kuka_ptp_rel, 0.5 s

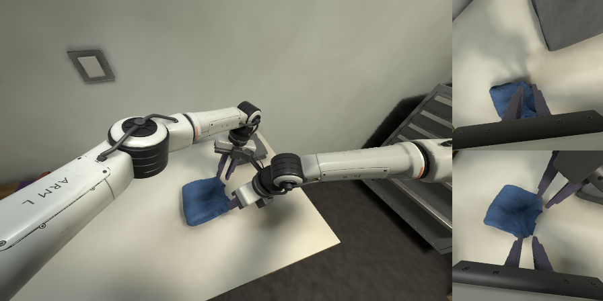R joints 85 32 -111 113 -112 47 -128, 411 -13 55, 15 39 -91, 60 -77 -23, 24. L joints 81 -12 -105 33 -88 94 54, 520 34 56, -16 28 -95, 10 -95 -30, 24. Torso joints 401. Base. Head 3 46. Camera 151 4 571, 70 4 -72, 5 -100 0

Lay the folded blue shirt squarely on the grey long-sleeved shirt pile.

R: PTP_REL {A1 1.78, A2 -0.87, A3 -0.12, A4 1.85, A5 -2.64, A6 5.73, A7 2.66}
R: GRIP(26.8)
L: PTP_REL {A1 1.00, A2 3.32, A3 2.21, A4 5.00, A5 0.95, A6 -3.56, A7 1.23}
L: GRIP(26.8)
SET_torso({t1 1.4})
